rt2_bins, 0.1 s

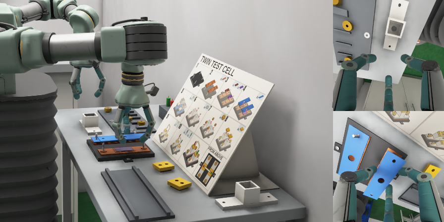R 407 -137 58, -1 0 -100, 1 -100 0, 52, tips 0 -38 147, 27 18 146, -27 18 146. L 346 221 99, 0 0 -100, -72 -69 0, 64, tips 0 40 147, 34 -20 147, -34 -20 147. Base. Camera 10 -1537 535, 32 91 -27, 95 -32 4

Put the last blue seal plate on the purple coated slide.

0 128 128 127 129 128 128 188 128 128 128 128 128 128 128 128 128 128 128 128 128 128 128 141 128 128 128 128 128 128 128 128 128 128 128 128
